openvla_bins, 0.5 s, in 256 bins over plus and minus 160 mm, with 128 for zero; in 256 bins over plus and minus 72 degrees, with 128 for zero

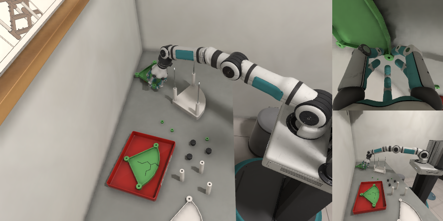R -72 -166 1524, -33 60 73, -7 76 -65, 40, tips 0 -28 147, 27 -9 147, 17 22 147, -17 23 147, -27 -9 147. Base. Camera 1110, -5 -64 -77

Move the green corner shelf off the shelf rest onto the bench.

129 135 136 128 128 128 64 128 128 128 128 128 128 128 128 128 128 128 128 128 128 128 128 128 128
